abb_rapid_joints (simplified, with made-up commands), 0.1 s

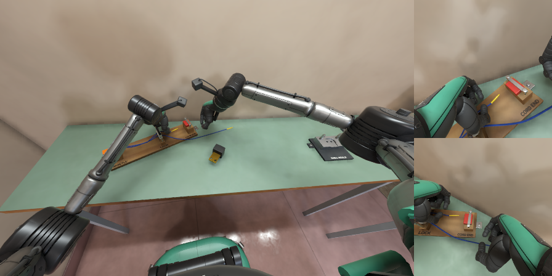R joints 79 46 -77 99 68 -64 63, 550 -90 62, -24 35 -91, 97 0 -26, 5, tips 18 33 106, 18 61 108, 6 43 74, -10 40 66, -21 40 59. L joints 44 14 -37 97 10 -85 50, 586 53 38, 3 -14 -99, -99 -15 -1, 5, tips 17 -32 107, 18 -61 108, 6 -43 74, -10 -40 66, -21 -39 58. Torso joints 214. Base. Head -11 40. Camera 150 -17 460, 64 -15 -76, -19 -98 3
T_ROB_R: MoveAbsJ [79.4,45.6,-76.5,99.0,67.9,-64.1,62.7], v10, fine, tool0;
T_ROB_R: g_MoveTo 4.7;
T_ROB_R: Set_thumb [17.7,32.8,106.2];
T_ROB_R: Set_index [18.1,61.5,107.7];
T_ROB_R: Set_middle [6.1,43.5,74.0];
T_ROB_R: Set_ring [-9.9,40.1,65.8];
T_ROB_R: Set_little [-21.1,39.5,59.4];
T_ROB_L: MoveAbsJ [44.2,14.4,-37.4,97.3,10.3,-85.1,50.1], v10, fine, tool0;
T_ROB_L: g_MoveTo 4.6;
T_ROB_L: Set_thumb [17.4,-32.5,106.7];
T_ROB_L: Set_index [18.3,-61.1,107.7];
T_ROB_L: Set_middle [6.1,-43.0,74.1];
T_ROB_L: Set_ring [-9.6,-40.0,66.2];
T_ROB_L: Set_little [-21.1,-38.8,58.2];
Set_torso [214.2];
Set_base [0.0,0.0,0.0];
Set_head [-11.4,40.1];

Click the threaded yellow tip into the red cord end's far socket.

T_ROB_R: MoveAbsJ [79.5,45.4,-76.5,98.6,68.0,-64.2,62.5], v20, fine, tool0;
T_ROB_R: Set_thumb [17.7,32.3,106.2];
T_ROB_R: Set_index [18.7,61.7,107.8];
T_ROB_R: Set_middle [5.8,43.9,73.7];
T_ROB_R: Set_ring [-10.0,40.1,65.7];
T_ROB_R: Set_little [-21.6,39.6,58.8];
T_ROB_L: MoveAbsJ [43.3,14.5,-37.3,97.0,10.3,-83.8,50.6], v60, fine, tool0;
T_ROB_L: g_MoveTo 4.5;
T_ROB_L: Set_thumb [17.5,-32.9,106.7];
T_ROB_L: Set_index [18.3,-60.7,107.6];
T_ROB_L: Set_middle [5.8,-43.4,74.3];
T_ROB_L: Set_ring [-10.2,-40.5,66.8];
T_ROB_L: Set_little [-21.1,-38.8,63.3];
Set_base [0.0,0.1,0.0];
Set_head [-11.3,40.1];
